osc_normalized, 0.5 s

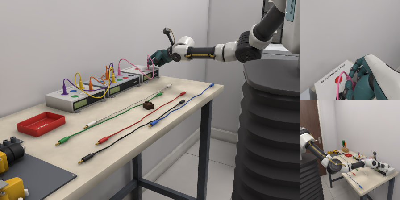R 566 -634 71, 78 21 -59, 26 -96 1, 1, tips 19 35 106, 20 57 108, 6 46 63, -10 43 56, -22 42 51. Base. Camera 231 761 390, 21 -92 -33, -97 -22 -1

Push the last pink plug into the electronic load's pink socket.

[0.000, 0.003, -0.025, 0.013, 0.007, -0.013, 1.00, -0.001, 0.030, -0.016, 0.003, -0.030, -0.020, 0.000, 0.000, 0.000, 0.000, 0.000, 0.000, 0.000, 0.000, 0.000, 0.000, 0.000, 0.000]
